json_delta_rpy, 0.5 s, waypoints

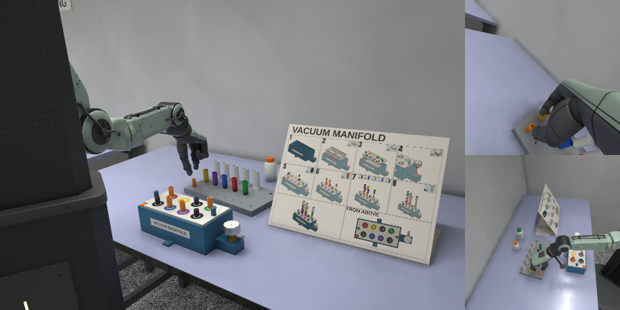R 536 -457 92, 4 -5 -100, 70 -71 7, 14, tips 20 33 149, 20 80 150, 8 52 90, -14 49 80. Base. Camera -722 -107 545, 88 -35 -31, -39 -92 -6

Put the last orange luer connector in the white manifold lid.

{"arm": {"position": {"x": -0.2, "y": -0.3, "z": -41.5}, "rotation": {"roll": 0.2, "pitch": -0.5, "yaw": 0.0}, "thumb": {"thumb_x": 0.2, "thumb_y": -0.5, "thumb_z": 0.0}, "index": {"index_x": -0.1, "index_y": -0.7, "index_z": -0.1}, "middle": {"middle_x": 0.1, "middle_y": 0.2, "middle_z": -0.3}, "ring": {"ring_x": 0.0, "ring_y": -0.3, "ring_z": -0.5}}, "base": {"forward": 0.1, "left": 0.0, "turn_left": 0.0}}
